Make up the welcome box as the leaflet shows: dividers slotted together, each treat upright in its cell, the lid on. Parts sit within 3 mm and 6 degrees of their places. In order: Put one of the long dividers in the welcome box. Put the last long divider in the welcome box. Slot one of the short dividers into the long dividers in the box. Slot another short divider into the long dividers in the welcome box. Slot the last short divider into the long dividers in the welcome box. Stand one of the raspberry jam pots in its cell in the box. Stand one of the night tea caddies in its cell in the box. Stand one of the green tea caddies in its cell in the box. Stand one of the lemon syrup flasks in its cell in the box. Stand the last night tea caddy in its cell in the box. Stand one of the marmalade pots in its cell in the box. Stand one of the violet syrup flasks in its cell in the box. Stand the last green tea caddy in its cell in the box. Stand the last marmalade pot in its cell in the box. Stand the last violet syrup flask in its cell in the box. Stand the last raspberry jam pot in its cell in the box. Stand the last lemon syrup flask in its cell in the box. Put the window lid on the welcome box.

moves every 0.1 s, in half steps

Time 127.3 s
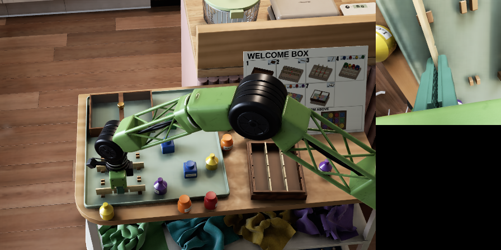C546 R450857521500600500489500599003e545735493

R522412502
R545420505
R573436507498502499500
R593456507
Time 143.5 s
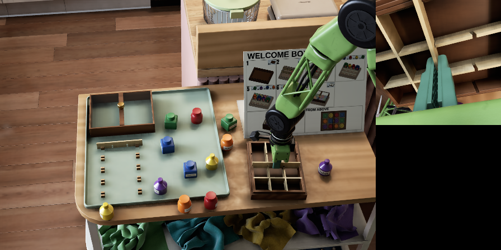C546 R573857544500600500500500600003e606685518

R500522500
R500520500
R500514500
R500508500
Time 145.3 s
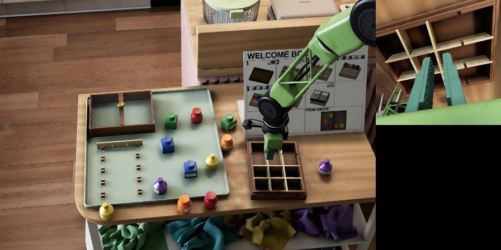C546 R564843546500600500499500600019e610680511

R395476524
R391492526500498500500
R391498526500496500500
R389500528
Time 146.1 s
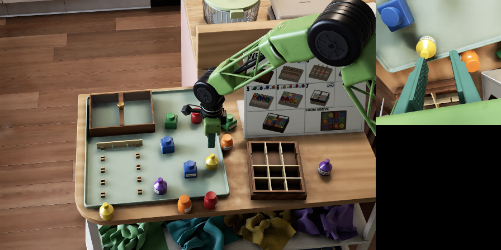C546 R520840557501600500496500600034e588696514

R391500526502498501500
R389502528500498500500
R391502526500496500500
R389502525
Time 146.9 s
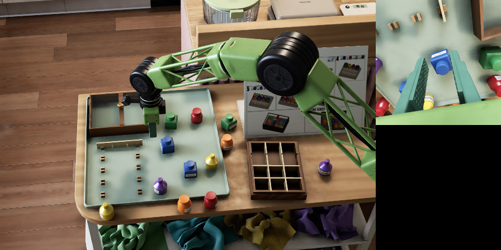C546 R470840568501600500492500600034e561726520

R410544521
R438558515
R467550510
R488526506
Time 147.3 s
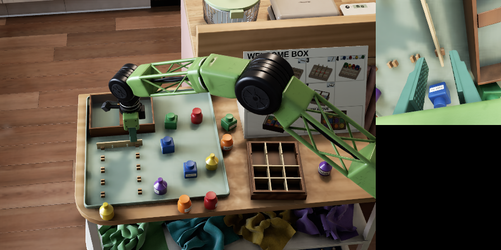C546 R456851572501600500490500600034e551744523

hold
hold
R500502500
hold
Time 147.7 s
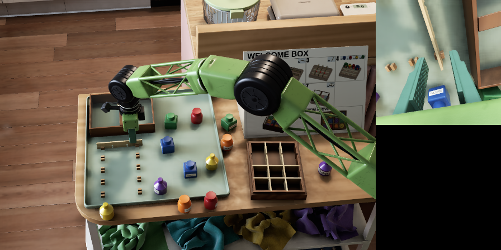C546 R456851572500600500490500600034e551744523

hold
R500502500
hold
hold
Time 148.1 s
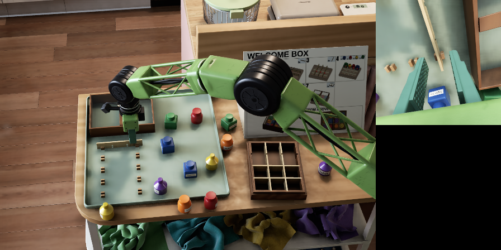C546 R456852572500600500490500600034e551744523

hold
R488510499
R475520496500498500500
R468528495
R471526495
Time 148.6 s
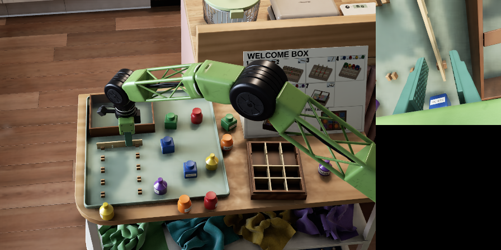C546 R451855571500600500490500599034e548750523

R470524497
R470524497
R475522496500498500500
R482516496
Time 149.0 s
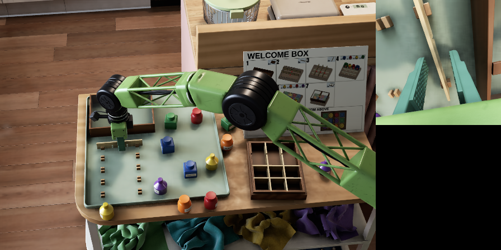C546 R445860570500600500489500599034e543759523

R488508499
hold
hold
R502500501500500500466
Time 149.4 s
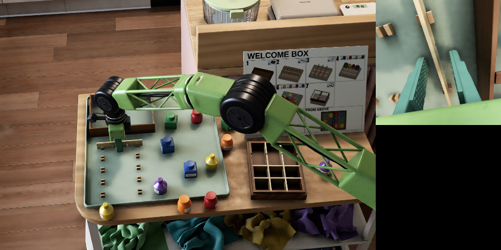C546 R444861570500600500489500599034e542761522

hold
R500500500
hold
hold
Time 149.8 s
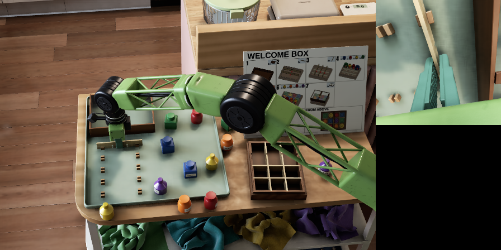C546 R444861570500600500489500599004e542761522

hold
hold
hold
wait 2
R500464500
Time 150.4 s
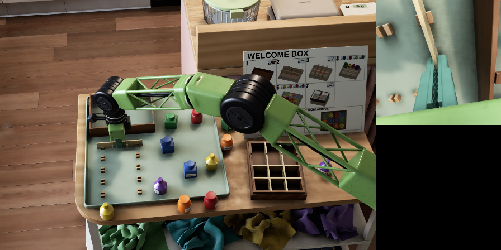C546 R444861570500600500489500599003e542761522

R504430501
R525408497
R551420494500502500500
R580436492
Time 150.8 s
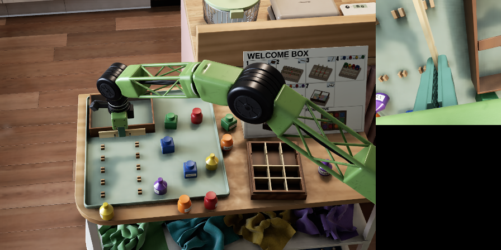C546 R449845570500600500489500599003e548747521

R600458489498502499500
R608480488498502499500
R610492487498504499500
R611496488
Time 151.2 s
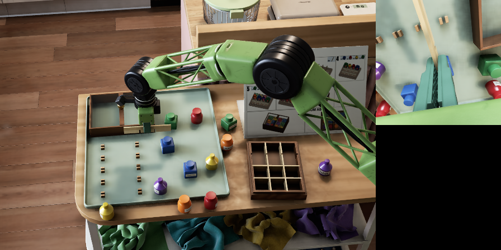C546 R472840567499600500491500600003e563724519

R613498489
R611498488500502500500
R610500490501504498500
R611500488500504497500
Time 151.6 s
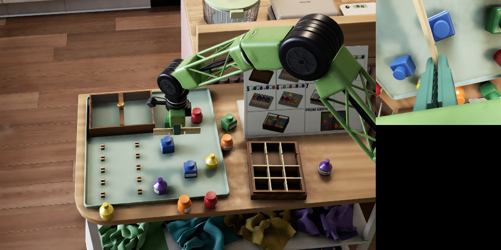C546 R496839565499600501493499600003e576708517

R611500488
R611498488498502499500
R610498490498504499500
R610500490
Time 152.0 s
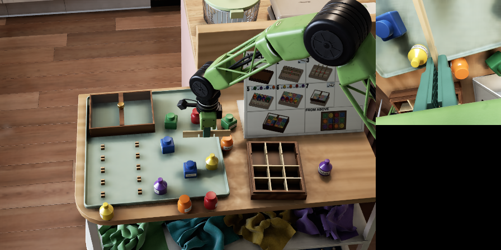C546 R517839563500600500495500600003e590696517

R613500489501502498500
R611500488501504498500
R611498488
R610502490498502499500
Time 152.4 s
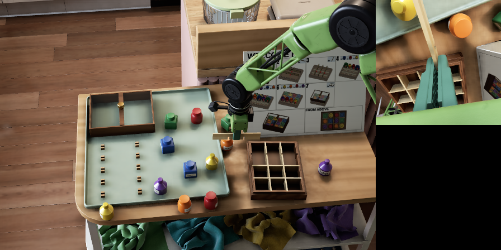C546 R544839560500600501497499600003e602687516

R610508490498502499500
R607520490498504499500
R600532489
R575548492
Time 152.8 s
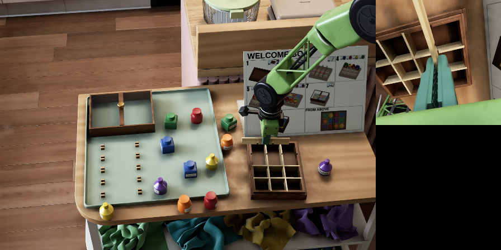C546 R567843557500600500499500600003e612682518

R545556495
R520540498
R507512501
hold
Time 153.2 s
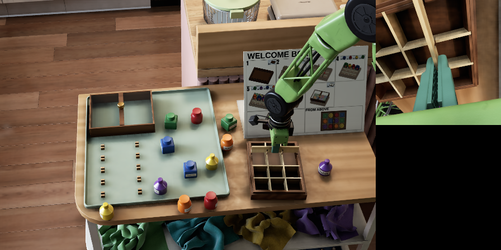C546 R573851557500600500499500600003e611685522

R500500500
R498502499
R498508499
R500514500500502500500
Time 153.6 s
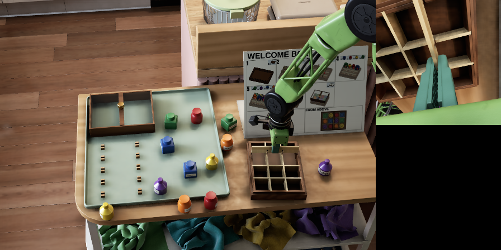C546 R573852557500600500499500600003e611685522

R500514500
R500508500
R500504500
hold
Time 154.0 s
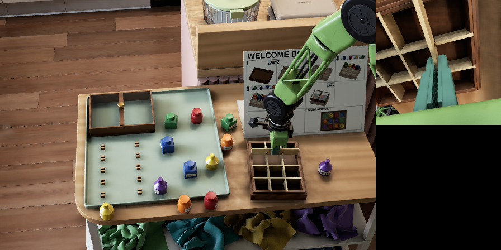C546 R573854557500600500500500600003e609686523

R500502500
R499502502
hold
R502502501
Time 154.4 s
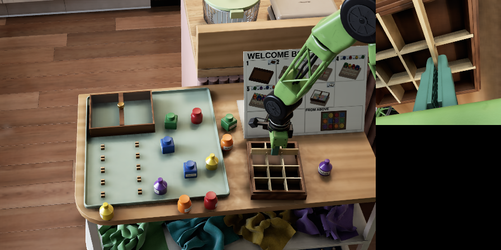C546 R573854557500600500500500600003e609687524

R501502498
R500502497
R498502499
R500504500
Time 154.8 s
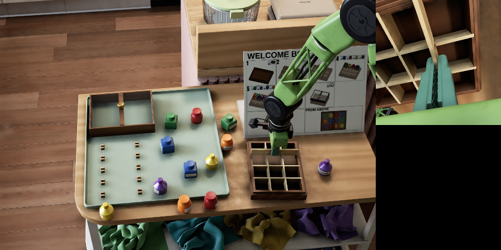C546 R573855557500600500500500600003e609687524

R500510500
R500516500
R500520500
R500520500
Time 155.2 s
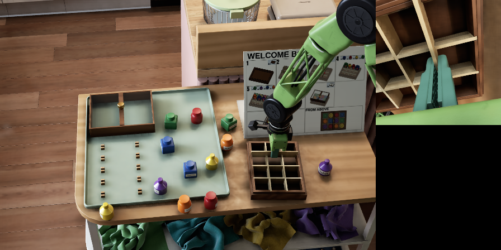C546 R573857557500600500500500600003e607689526

R500520500
R500516500
R500508500
hold
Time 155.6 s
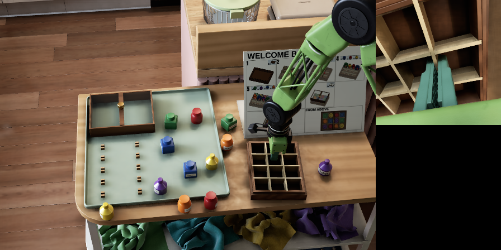C546 R573861557500600500500500600003e605691527

hold
R500504500500500500514
R500504500502500501509
hold
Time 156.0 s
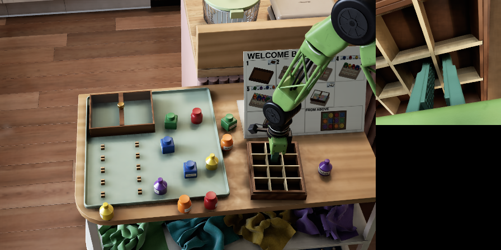C546 R573861557500600500500500600020e605691527

R500500500500500500500
hold
hold
R500480500
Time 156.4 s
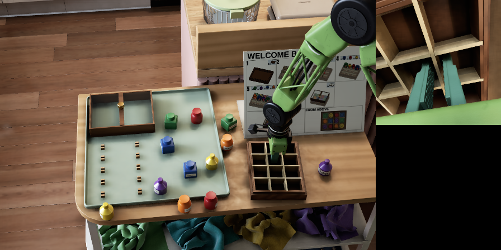C546 R573861557500600500500500600015e605691527

R499450502
R488424503500502500500
R467416510500506500500
R442428518500512500535
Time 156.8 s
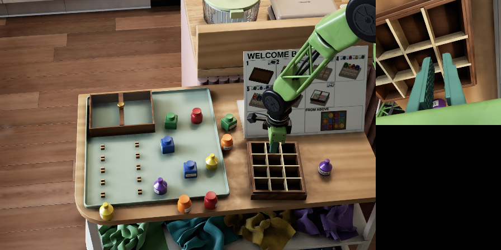C546 R569847558500600500502500600015e612683520

R421450527500516500500
R406474533500518500500
R400490536500518500500
R403498543500520500500
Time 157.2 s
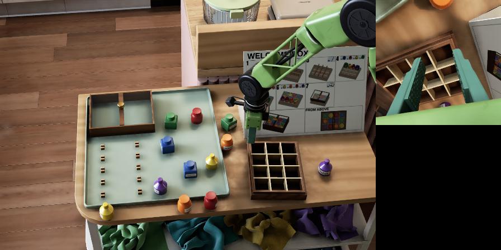C546 R551840564500600500515500599050e606686519

R403502549500520500500
R410502556500520500500
R417500564502520501500
R422502574500520503500
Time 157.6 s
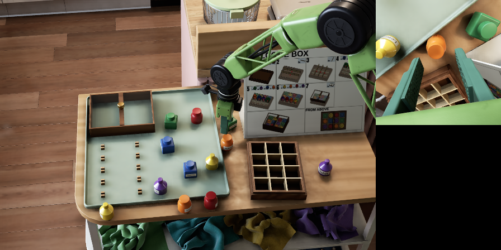C546 R531840576501600500530500595050e596696525

R429502581500520503500
R435504586502520501500
R436508585502520501500
R444520575502518501500
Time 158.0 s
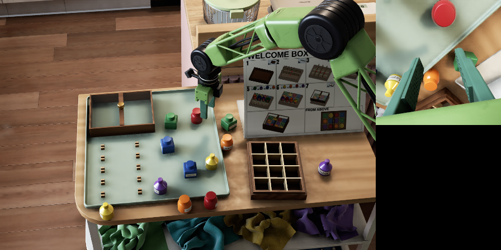C546 R516840594500600500544500590050e588708535

R459534559500514500500
R474530536500508500500
R490516515
hold
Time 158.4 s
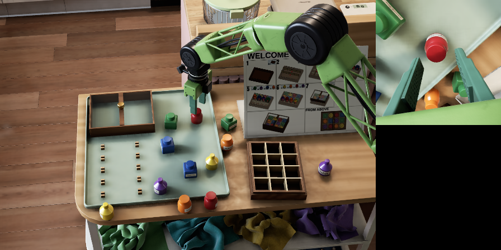C546 R510846603501600499550500587050e583718541

R500500500502500501500
hold
R498508499
R497524498
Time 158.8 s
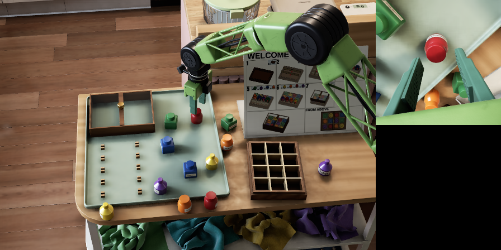C546 R510846603500600500550500587050e583718541

R495534496
R497530498
R498518499
hold
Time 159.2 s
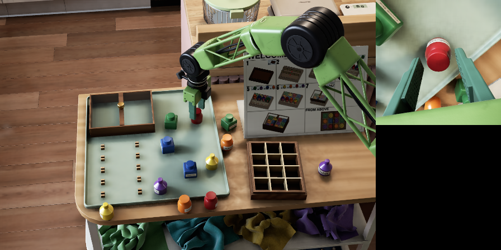C546 R510852602500600500550500587050e581721542

hold
R500500500500500500460
R499500502500500500460
R500500500500500500460
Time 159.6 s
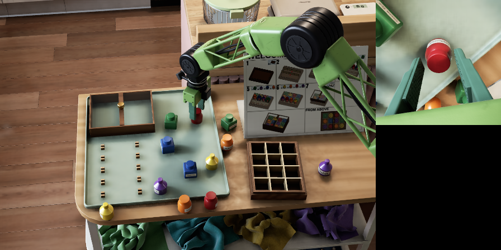C546 R509853602500600500550500587043e581721542

R500500500500500500460
R500500500500500500469
hold
hold
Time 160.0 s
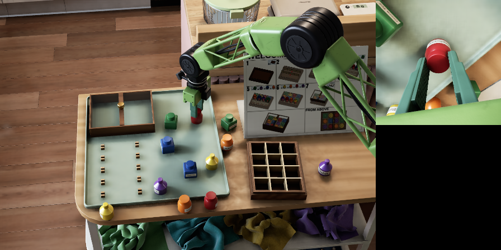C546 R509852602500600500550500587030e581721542

hold
R500466500
R504430498
R519412482
R537420463
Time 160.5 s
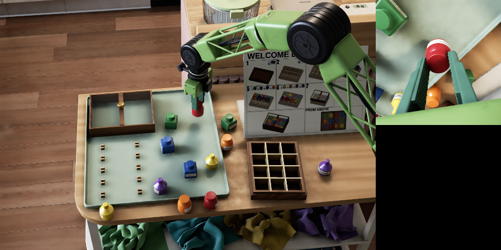C546 R511841601500600500550500587030e585714538

R556440442
R568460429
R575482424
R577492421
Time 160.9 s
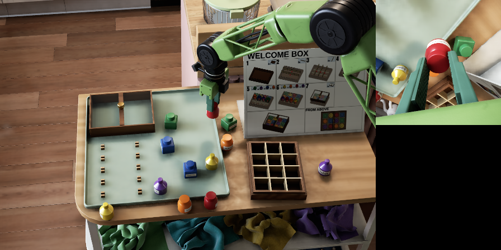C546 R525832587500600501550500587030e596698528

R579496419
R577498421
R577500421
R577502421
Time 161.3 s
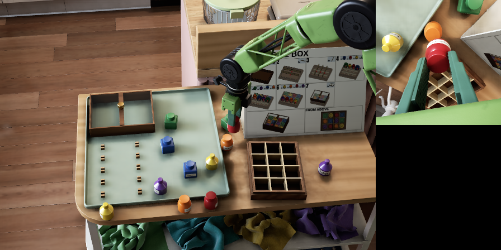C546 R541831570500600501550500587030e605686518

R579504422
R576506425
R563516435
R549522450
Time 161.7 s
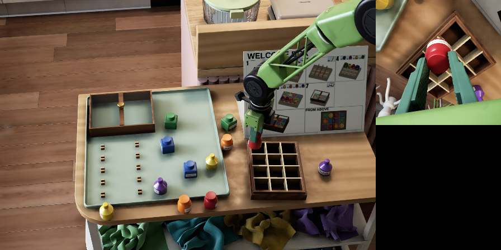C546 R557833554500600501550500587030e613678510

R527518473
hold
hold
hold
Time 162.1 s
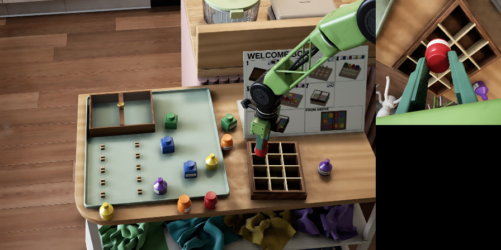C546 R560835550500600500550500587030e613678509

hold
hold
R500522500
R500544500
R499552502
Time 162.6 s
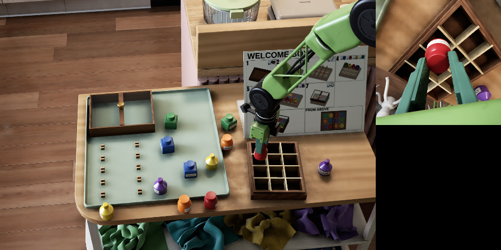C546 R560842550501600500550500587030e610680512

R500542500
R501536498
R500536500
R500530500
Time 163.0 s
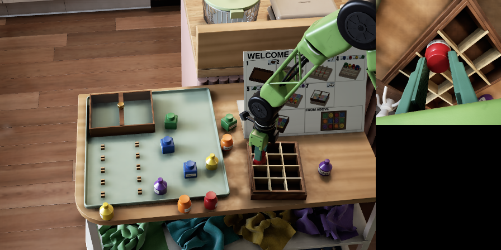C546 R560850550500600500550500587030e605685516

R500522500
R500512500
R500504500500500500515
R500502500500500500509
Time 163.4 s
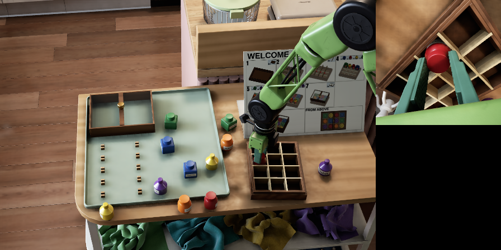C546 R560852550500600500550500587036e603687517

hold
hold
hold
hold
R496464502
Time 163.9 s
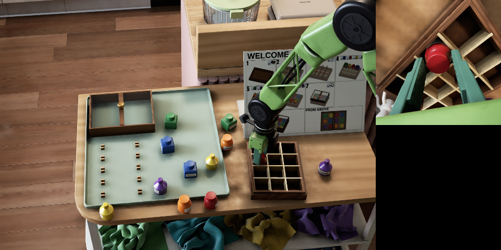C546 R560852550501600500550500587039e603687517

R486434502
R454436510
R416466520500500500506
R393488526
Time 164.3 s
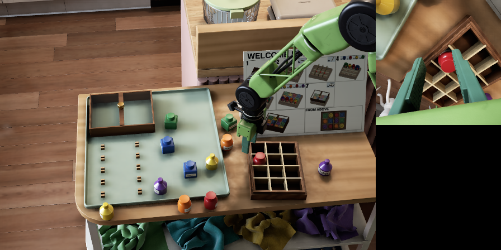C546 R548840553500600500550500587045e605684513

R391496526
R389502528
R389502528
R389500525
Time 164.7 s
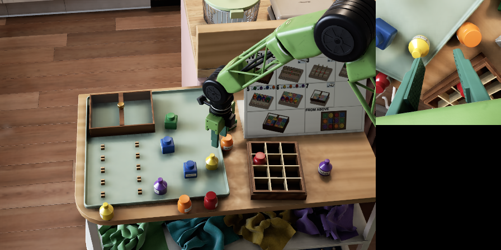C546 R524840559501600500550500587045e593693515

R389502525
R391504526
R391504526
R391506526
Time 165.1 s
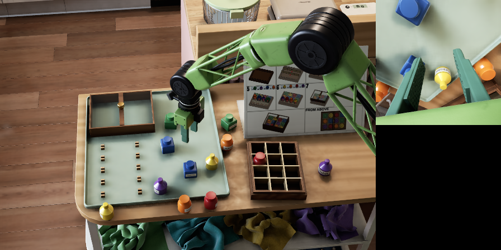C546 R500840565501600500550500587045e580704517

R395510527
R418522520
R447530512
R475520506
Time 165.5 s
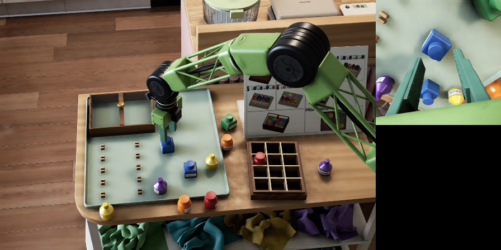C546 R486844568501600500550500587045e569717520

hold
hold
hold
R500518500
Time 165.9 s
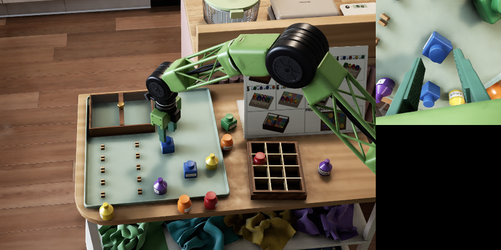C546 R485845568500600500550500587045e568718521

R500534497
R500538497
R501528496
R501514498
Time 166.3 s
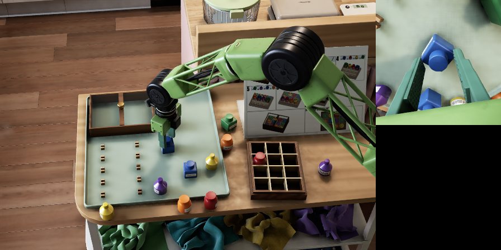C546 R485852568500600500550500587045e566721521

hold
hold
R500500500500500500460
R500500500500500500460
